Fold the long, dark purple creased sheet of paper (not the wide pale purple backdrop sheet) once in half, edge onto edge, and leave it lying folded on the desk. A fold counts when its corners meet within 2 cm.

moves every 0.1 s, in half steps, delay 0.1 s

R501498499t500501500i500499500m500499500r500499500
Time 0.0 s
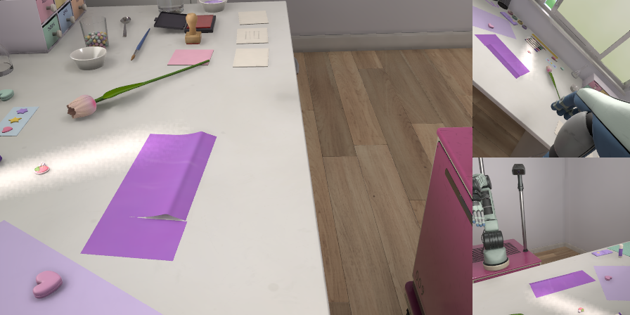C532 R557548473500600500400500503081t513490603i518589604m503590605r489590602l476588586e682492442

R494500495500496500500t500509501i500491501m500491500r500491500l500493504
R482504487500492500500t500511501i500487501m500488500r500488500l500491504
R466510474500486500500t500508501i500492501m500488500r500488500l501491504
R450514462501476501500t500506500i500495500m500495500r500495500l500497501
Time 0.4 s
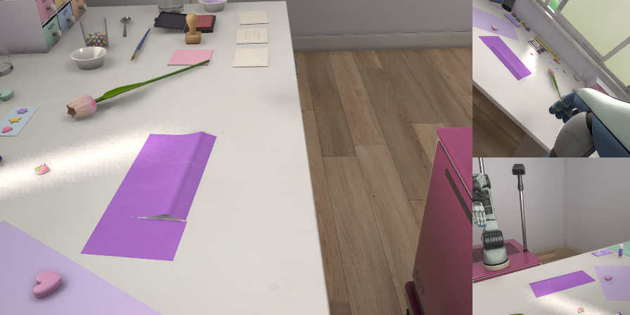C532 R552549470500600500400500497066t513499604i518578605m503579605r489579602l477579590e678490446

R436520452501470501500t500501500i500500499m500501500r500496500l500497501
R426526445500466500500t500513500i500494500m500498500r500498500l500498501
R423530445500464500500t500503500i500498500
R421532441500462500500t501515500i500492501m500495500
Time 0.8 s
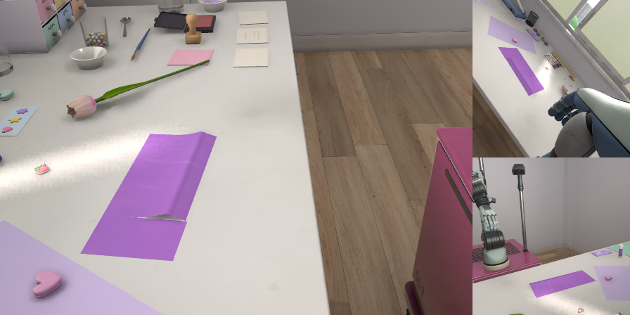C532 R536555459500600500404500471055t513507605i518574605m503576605r490575602l477577591e661483457

R423532442501464501500t500497500i500501500m500499500
R421536441501462501500t500496500
R424536444500462503500
R424538444499464501500
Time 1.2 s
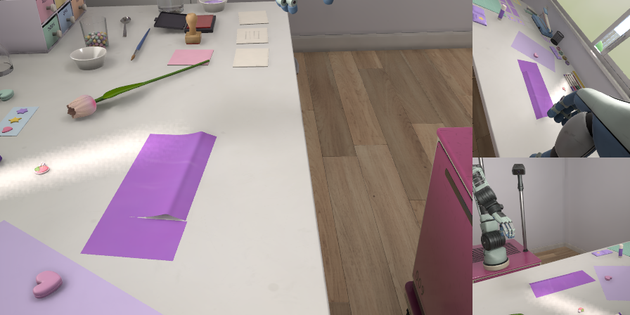C532 R519563446499600501416500446057t513505605i518574605m503575605r490575602l477577591e637477459

R424538444500464500500
R427540443501462501500
R428542445500462503500
R427544446500464503500
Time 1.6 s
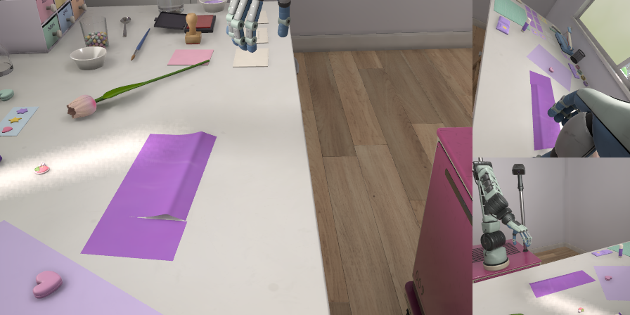C532 R502573434499600502435501424058t513504605i518575605m503575605r490575602l477577591e610477447

R429546448501464501500
R427550446500462500500
R430552449499464501500
R433556449500466503500
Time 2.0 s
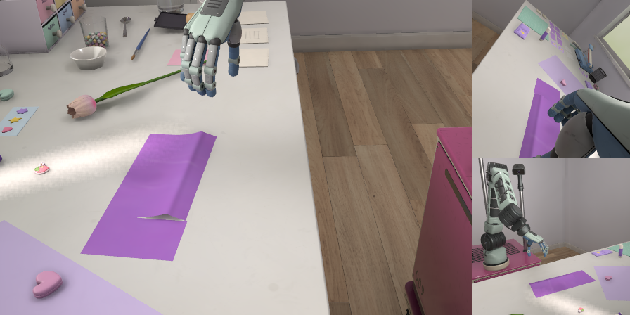C532 R486584423498600501458500409058t513504605i518575605m503575605r490575602l477577591e584484434

R433562449500468503500
R436566452500472500500
R446560461500478500500
R456554468499482501500
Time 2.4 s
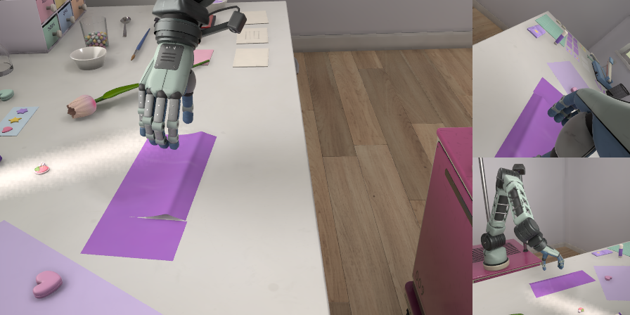C532 R471598413497600501479501402058t513504605i518575605m503575605r490575602l477577591e563495427

R471540476499488501500
R481528485500494500500
R491514492501496501500
R497504497
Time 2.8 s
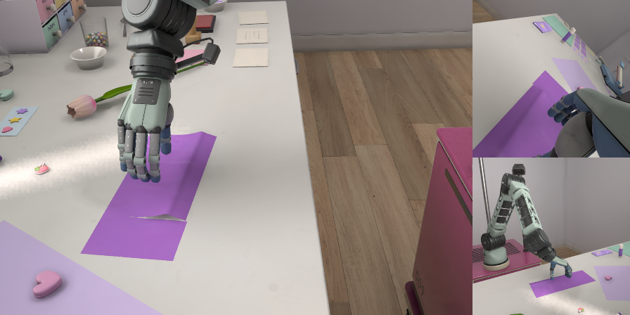C532 R466606409497600501485501401058t513504605i518575605m503575605r490575602l477577591e555501425

hold
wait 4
R503494500
hold
hold
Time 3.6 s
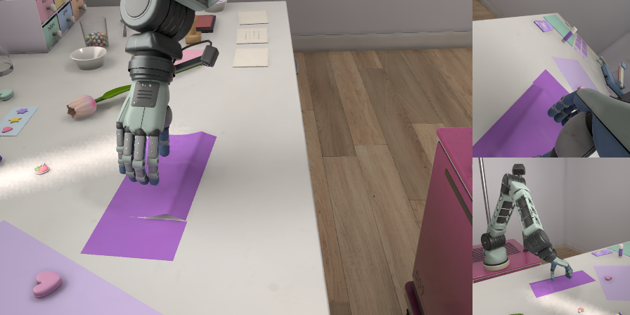C532 R466605409497600501485501401058t513504605i518575605m503575605r490575602l477577591e555501425

hold
R503500500
R504504501
R506506503
R504508504497500500500
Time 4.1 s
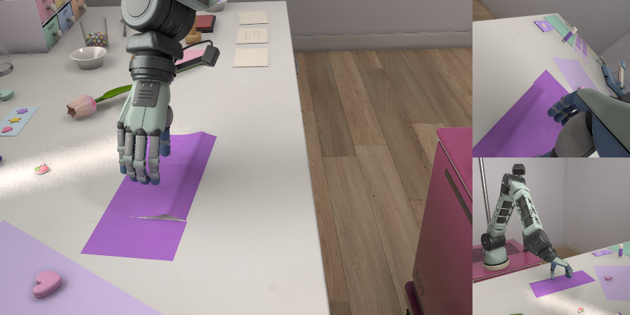C532 R466606409497600501485501401058t513504605i518575605m503575605r490575602l477577591e555501425

R506508503
R506508503
R504506501
R501506501
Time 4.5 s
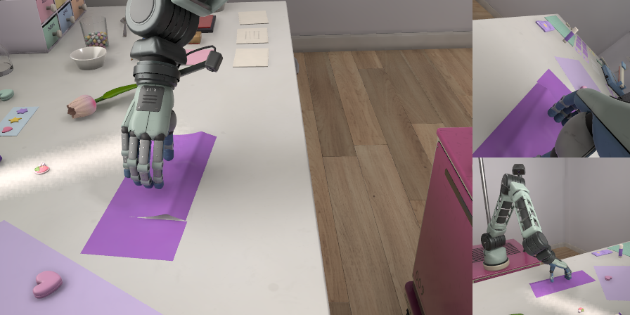C532 R467608410497600500485500401058t513504605i518575605m503575605r490575602l477577591e555501426

R503506500
R503506500
R501506501
R500506500
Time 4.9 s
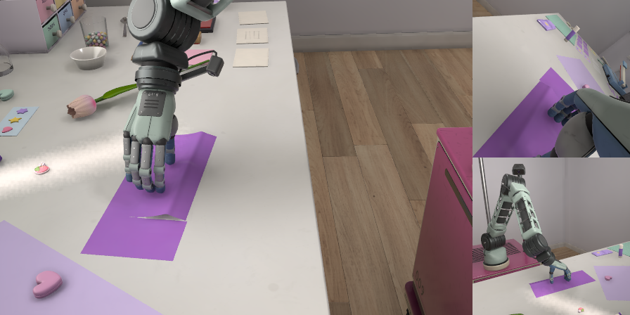C532 R467610410497600500485500401058t513504605i518575605m503575605r490575602l477577591e554502426

R501504499
R503504500
R501498501
hold
hold
